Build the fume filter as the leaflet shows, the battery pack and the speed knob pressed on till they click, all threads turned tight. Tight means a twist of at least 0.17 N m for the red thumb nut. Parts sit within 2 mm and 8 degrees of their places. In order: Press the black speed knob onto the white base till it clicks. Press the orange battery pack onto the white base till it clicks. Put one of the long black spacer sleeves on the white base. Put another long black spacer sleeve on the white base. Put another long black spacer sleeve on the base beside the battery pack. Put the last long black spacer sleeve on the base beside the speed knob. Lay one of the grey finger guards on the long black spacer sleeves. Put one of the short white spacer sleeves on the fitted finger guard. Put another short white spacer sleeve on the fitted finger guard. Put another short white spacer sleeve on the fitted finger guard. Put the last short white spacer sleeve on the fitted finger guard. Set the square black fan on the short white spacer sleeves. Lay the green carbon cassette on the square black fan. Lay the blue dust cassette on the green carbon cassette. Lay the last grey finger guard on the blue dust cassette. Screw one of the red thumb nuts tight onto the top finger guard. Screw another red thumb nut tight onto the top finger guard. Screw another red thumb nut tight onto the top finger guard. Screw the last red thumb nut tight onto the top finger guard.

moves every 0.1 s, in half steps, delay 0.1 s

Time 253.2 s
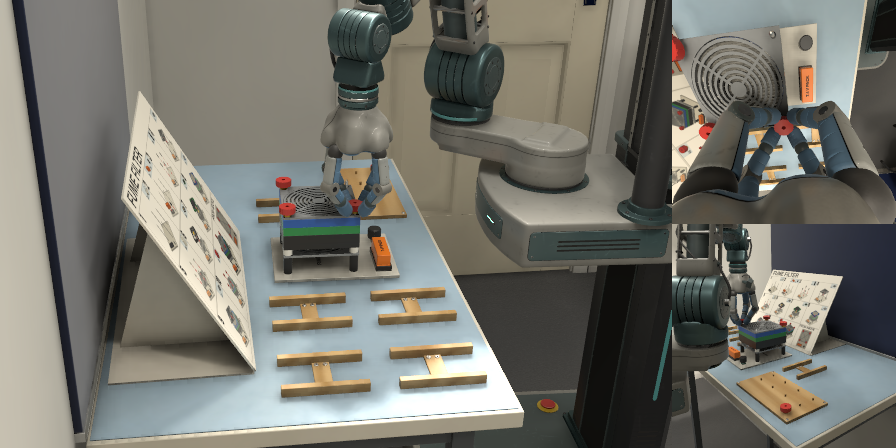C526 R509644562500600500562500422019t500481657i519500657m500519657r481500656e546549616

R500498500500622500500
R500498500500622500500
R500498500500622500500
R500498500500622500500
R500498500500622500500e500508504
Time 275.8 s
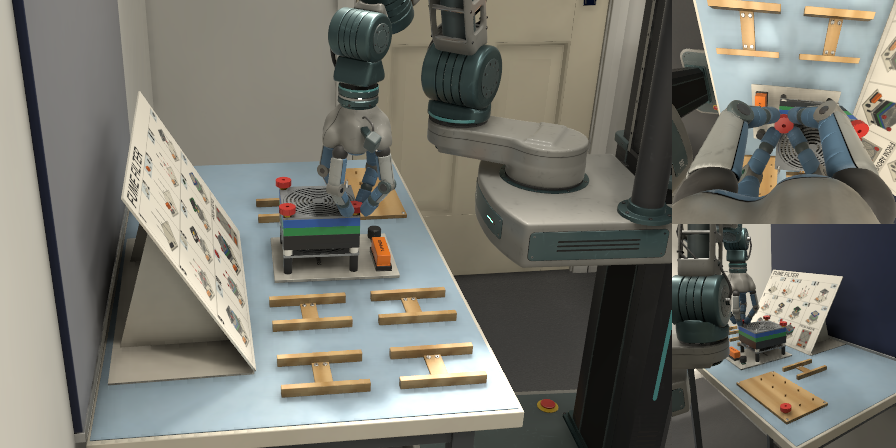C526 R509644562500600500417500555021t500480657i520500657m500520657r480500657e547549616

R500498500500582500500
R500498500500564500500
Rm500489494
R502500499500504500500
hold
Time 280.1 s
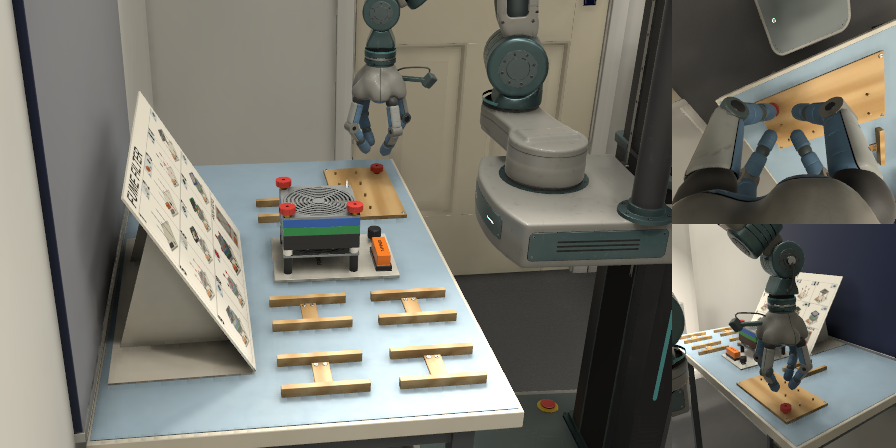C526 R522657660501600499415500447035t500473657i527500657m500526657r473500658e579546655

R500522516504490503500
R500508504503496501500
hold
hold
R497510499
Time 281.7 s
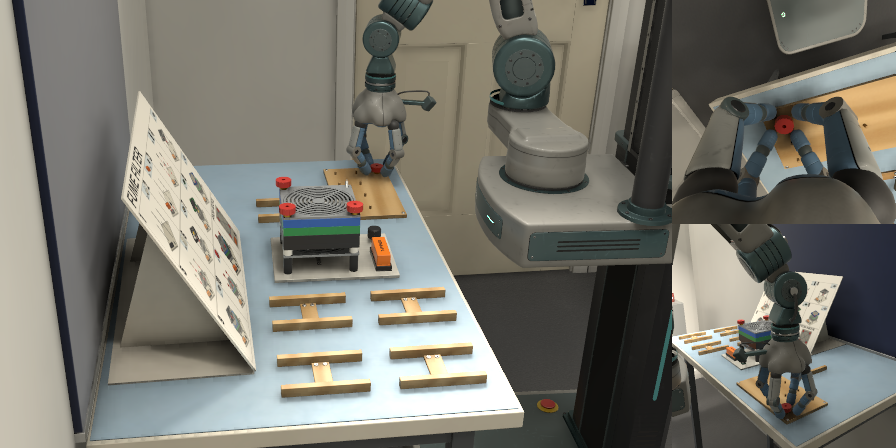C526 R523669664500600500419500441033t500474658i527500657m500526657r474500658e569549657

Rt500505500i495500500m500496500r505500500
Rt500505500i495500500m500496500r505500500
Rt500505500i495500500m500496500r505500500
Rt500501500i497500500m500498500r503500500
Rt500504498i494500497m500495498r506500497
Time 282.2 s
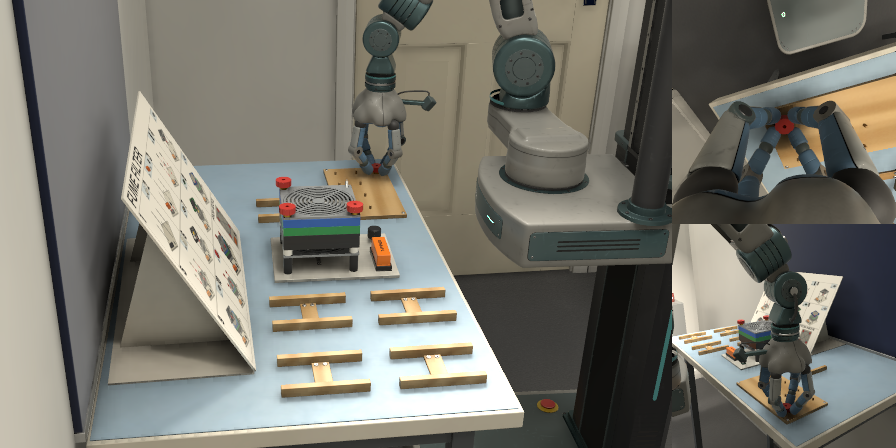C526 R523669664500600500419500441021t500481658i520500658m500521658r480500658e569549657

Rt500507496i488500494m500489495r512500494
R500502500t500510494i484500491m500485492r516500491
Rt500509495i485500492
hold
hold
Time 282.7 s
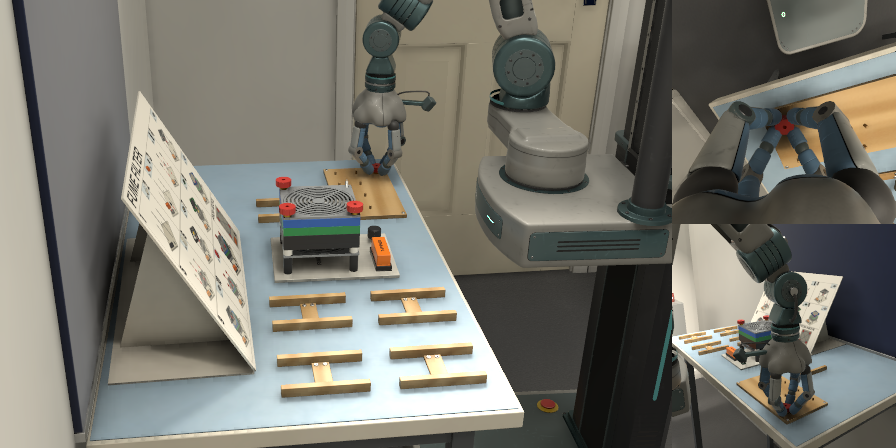C526 R523669664500600500419500441018t500482656i519500657m500519657r482500657e569549657

R498484497500498500500
R498466492500492500500
R494438473500472500500
R490416453500448500500
R486406434500428500500
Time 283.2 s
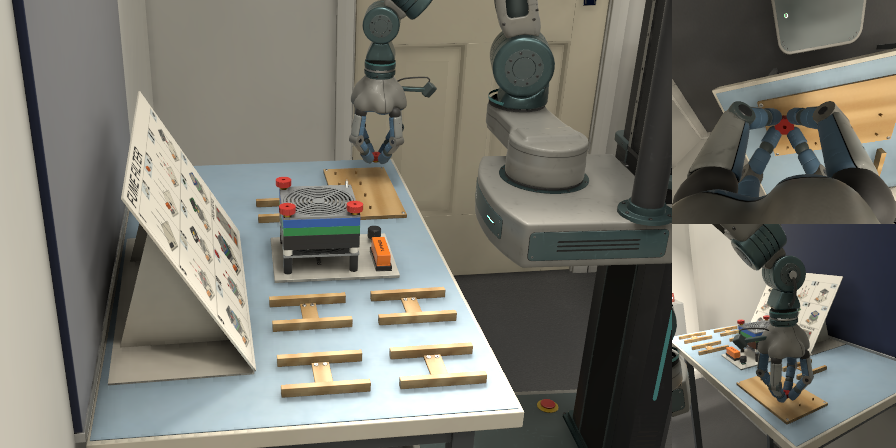C526 R522662661500600500425500434018t500482657i519500657m500519657r482500657e575547656

R484404422499414498500
R481406417501408497500
R481408412502406499500
R481420408499402498500
R480438406499396498500
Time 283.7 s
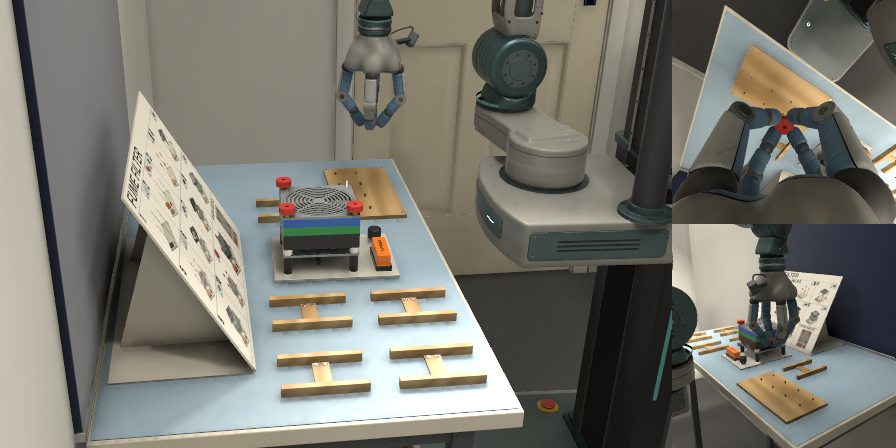C526 R518637641499600501491501400018t500482656i519500657m500519657r482500657e585546654

R479466404499394498500
R479486404500394500500
R479498404500396500500
R479500404500396500500
R479500404500396500500
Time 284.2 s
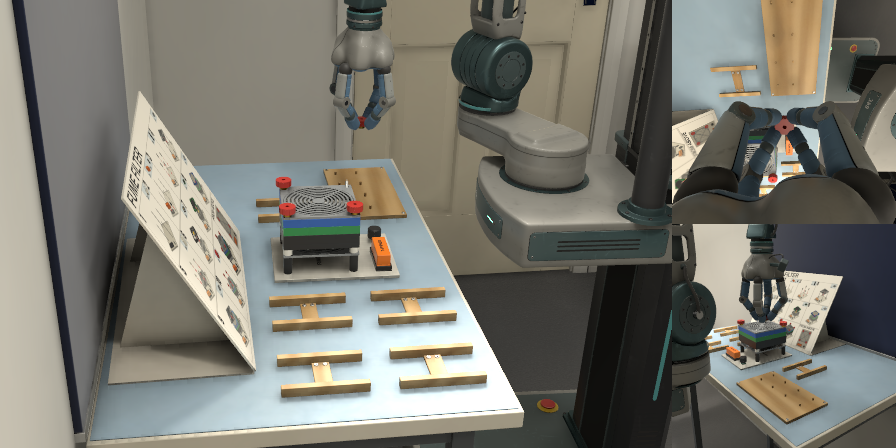C526 R512628614500600501582501443018t500482656i519500657m500519657r482500657e574546650

R480500406500396500500
R481504412499402498500
R483510420499412498500
R489530442498436501500
R493548467498462501500
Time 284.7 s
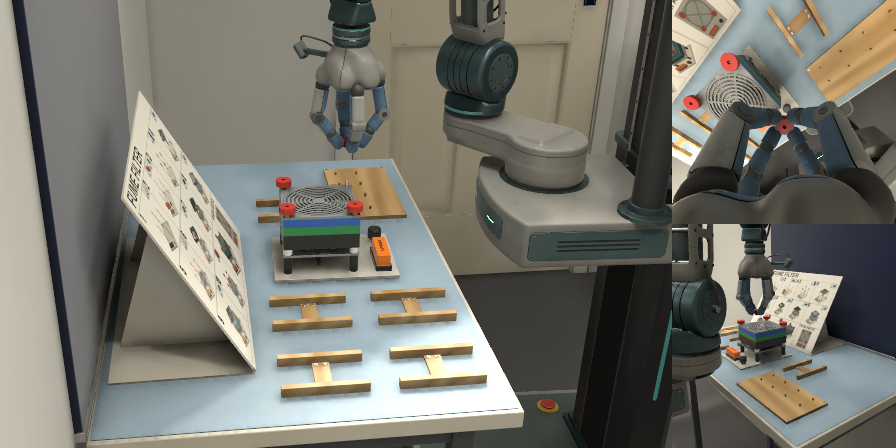C526 R507630590500600501596499527018t500482656i519500657m500519657r482500657e559546638

R498550488498484501500
R498540497
R501522502
hold
R501500502500500500500
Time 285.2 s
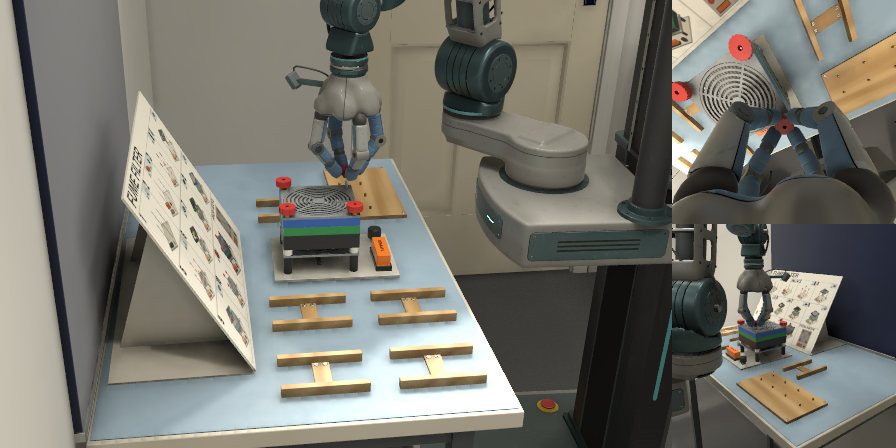C526 R506639587500600500592500538018t500482656i519500657m500519657r482500657e555547633

hold
Rt500508497m500486493
R498500501500496500500
R499504503500492500500
R499510503500486500500e498506501
R500512500500484500500e497506499
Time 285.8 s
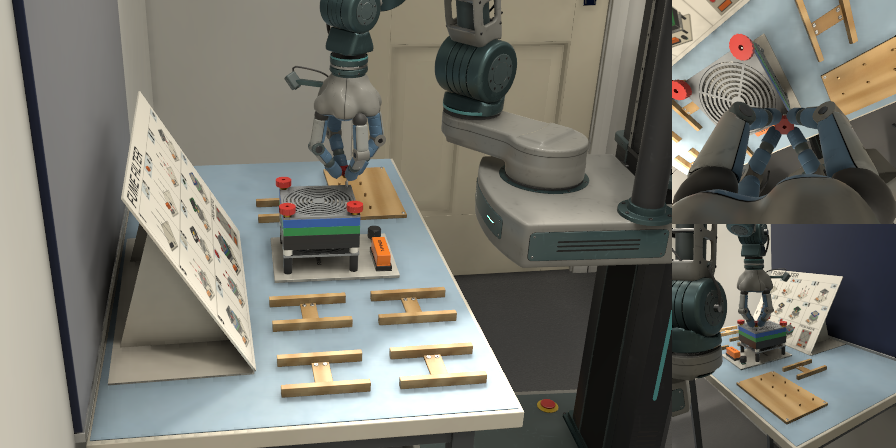C526 R506640588500600500591500541018t500482657i519500657m500519657r482500657e555547633

R500512500500486500500e498504497
R499510498500490500500e497502499
R500506500500494500500
hold
hold
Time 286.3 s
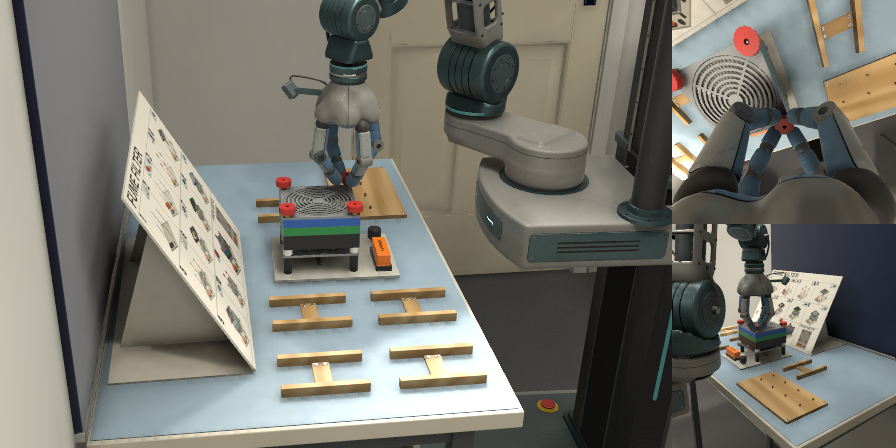C526 R506643588500600500586500551018t500482657i519500657m500519657r482500657e554548633

hold
R500502500
R500504500500508500500
R500506500500550500500
R500504500500594500500
R498502501500616500500
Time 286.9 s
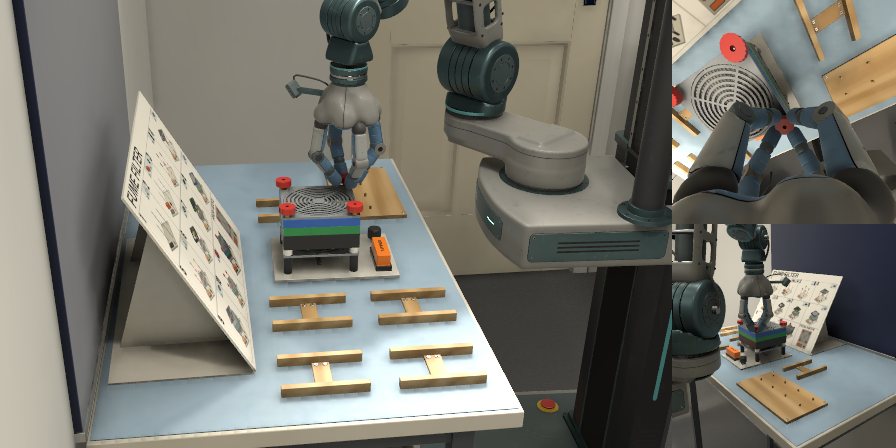C526 R506643588500600500596500529018t500482657i519500657m500519657r482500657e554548633

R498502501500622500500
R498502501500624500500
R498502501500624500500
R500502500500622500500
R500502500500622500500
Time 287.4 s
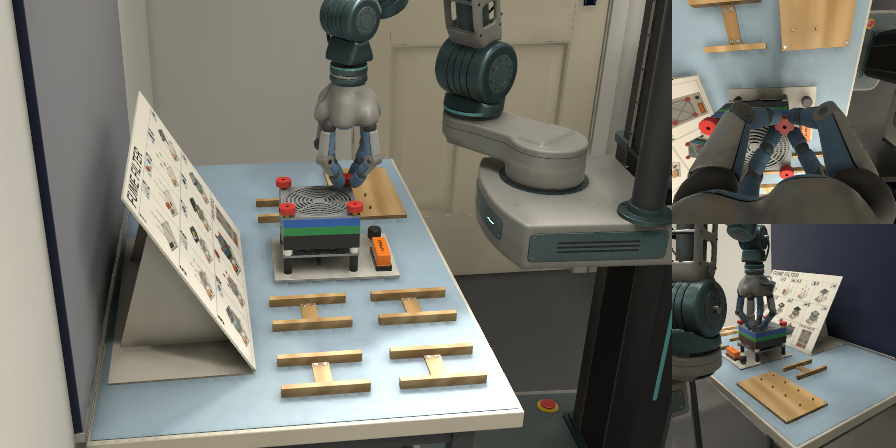C526 R506643588500600500568500427018t500482657i519500657m500519657r482500657e554548633

R500502500500622500500
R500502500500624500500
R500504500500624500500
R500502500500622500500
R498502501500622500500
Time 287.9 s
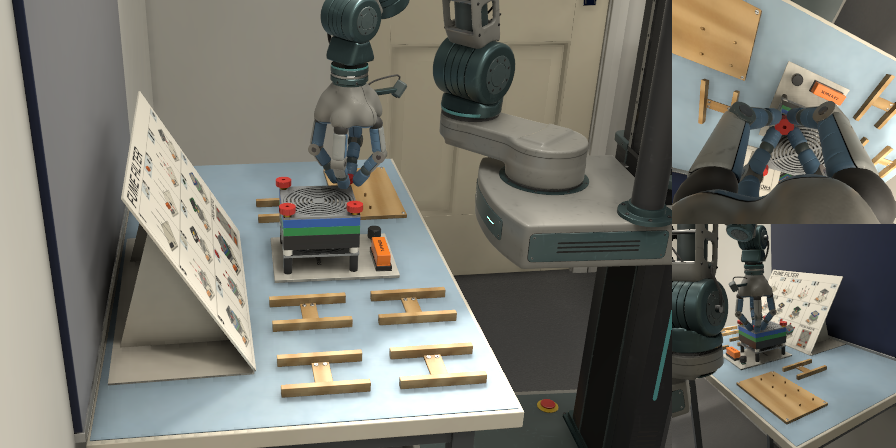C526 R506643588500600500463500407018t500482657i519500657m500519657r482500657e554548633

R500504500500622500500
R500502500500622500500
R500502500500622500500
R500504500500622500500
R498504501498622501500
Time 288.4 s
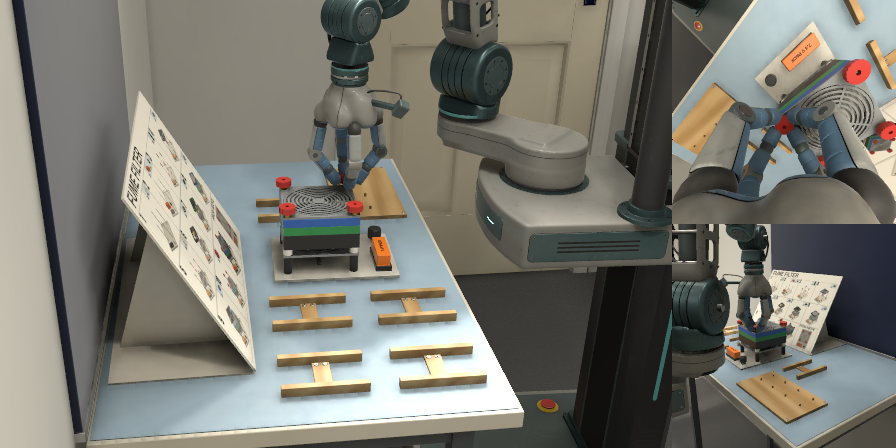C526 R506643588500600501400500493018t500482657i519500657m500519657r482500657e554547632

R498502501498622501500
R500502500500622500500
R498504501500622500500e498510505
R498504501500622500500
R500502500498622501500
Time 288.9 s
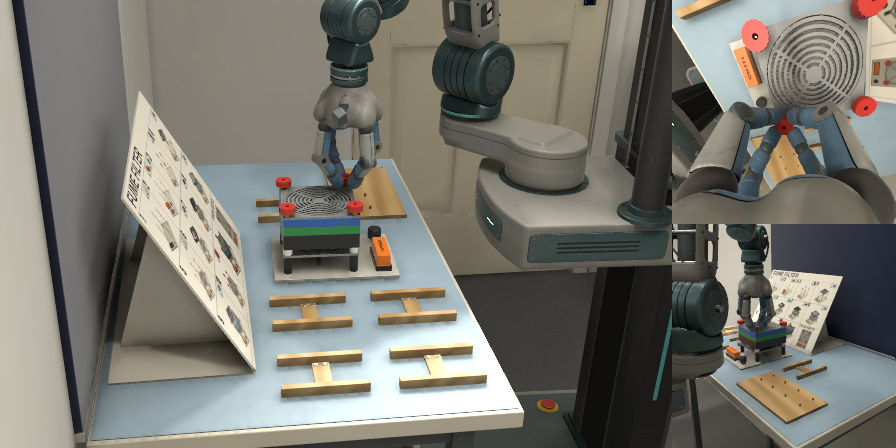C526 R506643588500600500450500587018t500482657i519500657m500519657r482500657e554548632

R497504499500622500500
R498502501500622500500
R498504501500616500500t500506497i489500495m500489495r511500495
R498504501500580500500t500502499i496500498m500496498r504500498
R500502500500538500500t500499500i501500500m500501500r499500500
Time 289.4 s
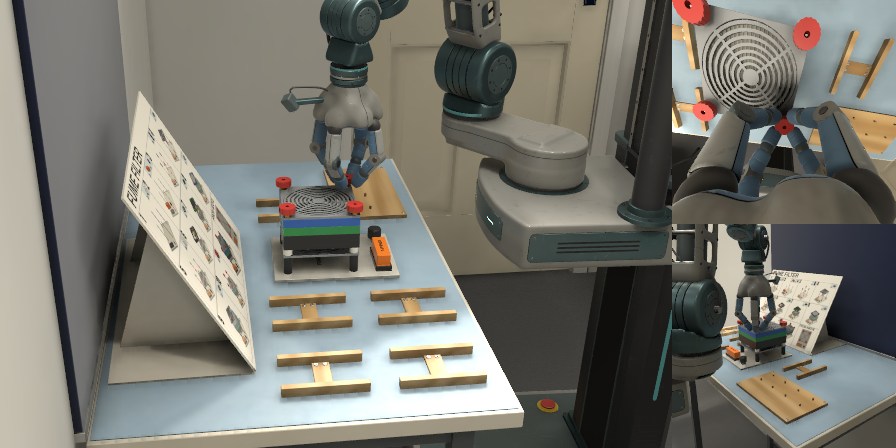C526 R506643588500600500552500585018t500482657i519500657m500519657r482500657e554548632

R500502500500510500500t500497500i503500500m500503500r497500500
R499502503500488500500t500495500i505500500m500505500r495500500
R499500503500444500500
R500500500500402500500m500502500
R502500499500382500500t500498500
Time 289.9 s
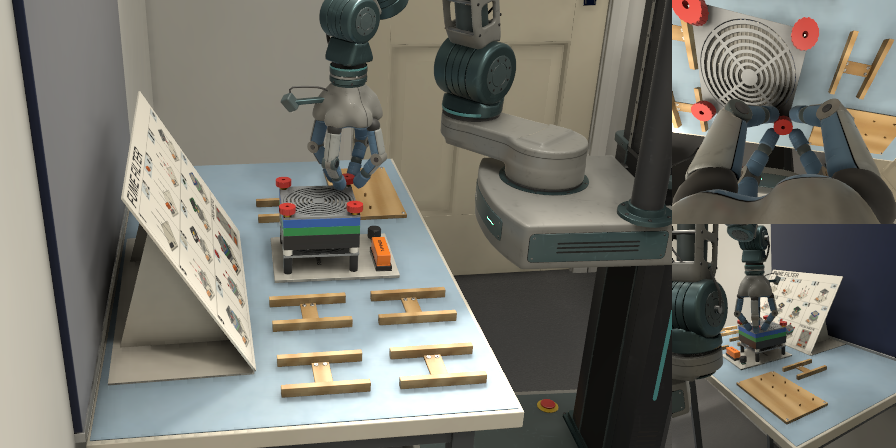C526 R506644588500600500545500589027t500477657i523500657m500524657r477500657e554548633

R500500500500378500500t500498500i501500500r499500500
R498500501500378500500m500501500r499500500
R500500500500378500500
R500500500500378500500
R500500500500380500500
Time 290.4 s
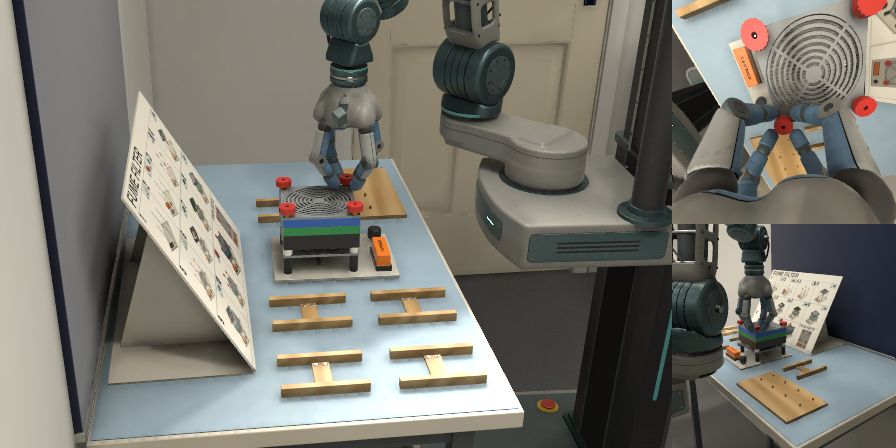C526 R506644588500600500432500573031t500475657i525500657m500525657r475500657e554548632

R500500500500380500500
R500500500500378500500
R500500500500378500500
R500500500502378499500
R500500500502378499500
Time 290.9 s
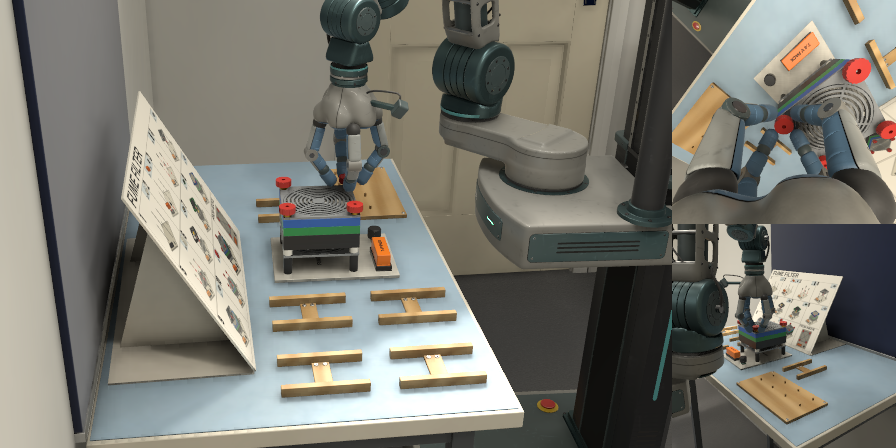C526 R506644588500600500404500471032t500475657i525500657m500525657r475500657e554548633

R500500500500378500500
R500500500500378500500
R500500500500378500500
R500500500500378500500
R500500500500380500500
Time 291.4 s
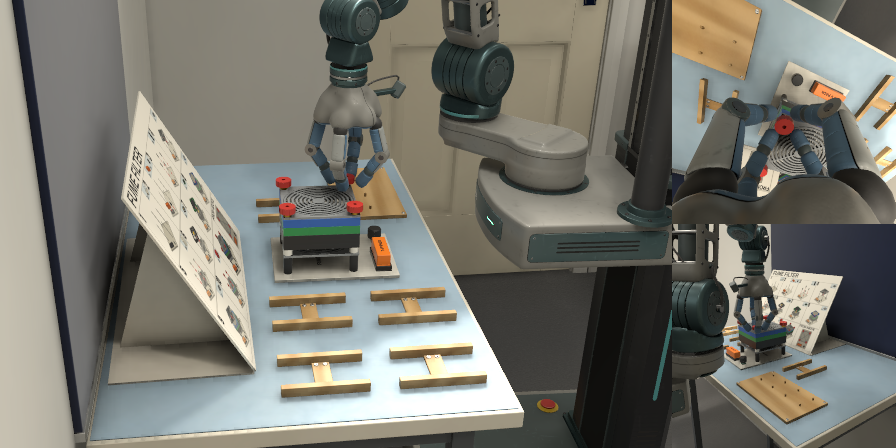C526 R506644588500600500485500401032t500475657i525500657m500525657r475500657e554548632

R500500500501380502500
R500500500501378502500
R500498500500378500500
R500500500500378500500
R500500500500378500500
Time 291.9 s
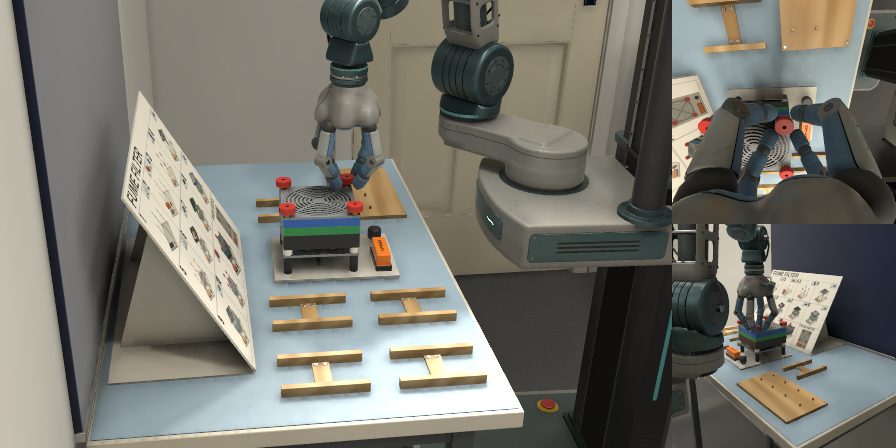C526 R506643588500600500583500444032t500475657i525500657m500525657r475500657e554548632

R500500500500378500500
R500500500500378500500
R500500500501386502500t500504500i496500500m500496500r504500500e502508503
R500500500501422502500
R501498502500462500500t500504500i496500500r504500500
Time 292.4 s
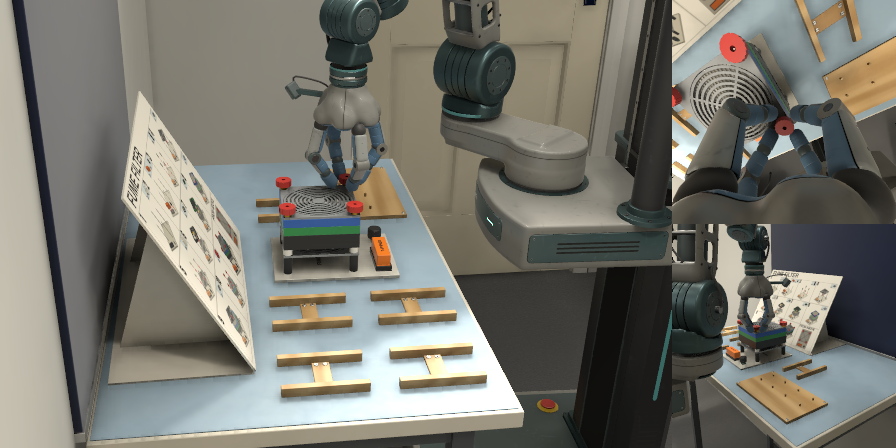C526 R506644588500600500589500545029t500476657i523500657m500524657r476500657e554548633

R499500498500486500500t500505500i496500500m500496500r502500500
Ri496500500m500496501r499500500
Rt500505500i496500500m500501500r499500500
Rt500502499i497500499m500498499r504500499
R500500500500508500500t500505497i493500496m500492496r510500496
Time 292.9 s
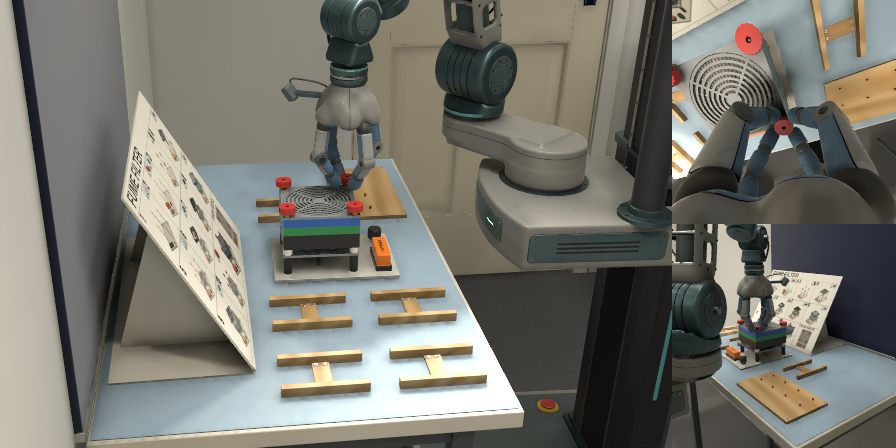C526 R506644588500600500584500554022t500481658i519500658m500522658r477500658e554549633

R503500501500550500500t500508496i489500494m500486494r514500494
R502500499500594500500t500507497i490500495m500489495r511500496
R500500500500616500500t500507496i490500495m500489495r510500495
R500498500500622500500t500508496i489500494m500488494r512500495
R500498500500624500500i487500493m500486493r513500493
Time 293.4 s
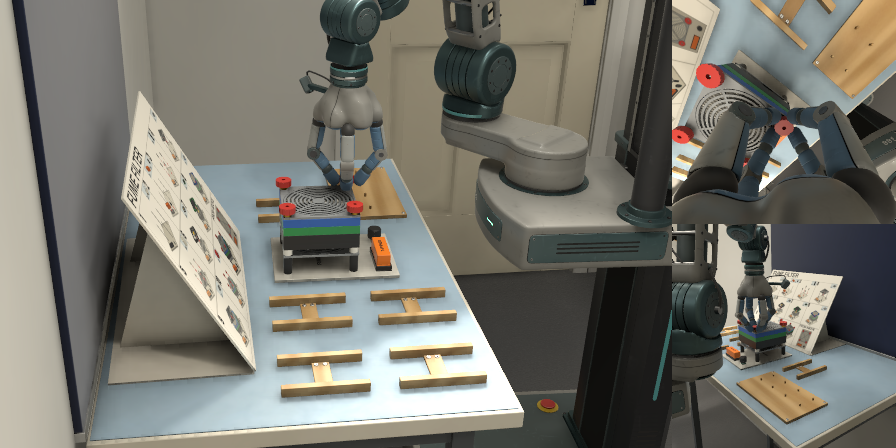C526 R506644588500600501599500489020t500481657i519500657m500520657r480500657e554548633

R500500500498622501500t500509495i486500493r514500493
R499498498498622501500i487500493
R499498498500622500500t500509496m500486493
R499498498500622500500
R499498498500622500500
